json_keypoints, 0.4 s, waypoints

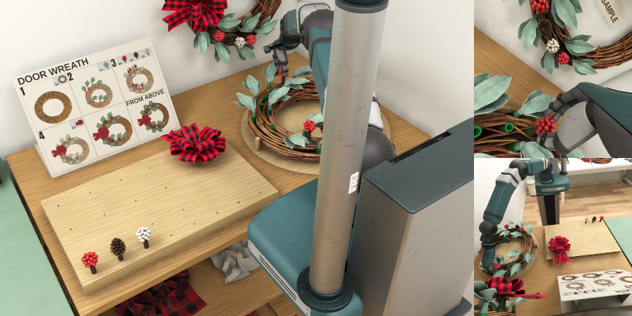R 750 -355 95, -3 -10 -99, 94 -34 0, 29, tips 16 23 124, 25 67 126, 7 68 125. Base. Camera -412 541 940, 66 -40 -64, -54 -84 -3
{"arm": {"points": [754.6, -342.5, 214.7, 727.2, -346.1, 95.4, 773.7, -362.9, 95.5], "thumb": [15.6, 23.5, 124.4], "index": [24.6, 67.3, 126.0], "middle": [7.0, 68.5, 125.5]}, "base": [0.0, 0.0, 0.000]}

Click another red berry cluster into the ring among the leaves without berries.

{"arm": {"points": [753.8, -341.8, 226.0, 712.7, -340.1, 106.7, 786.8, -366.7, 106.7], "thumb": [15.5, 11.8, 124.3], "index": [23.9, 83.8, 125.0], "middle": [6.0, 84.2, 125.4]}}
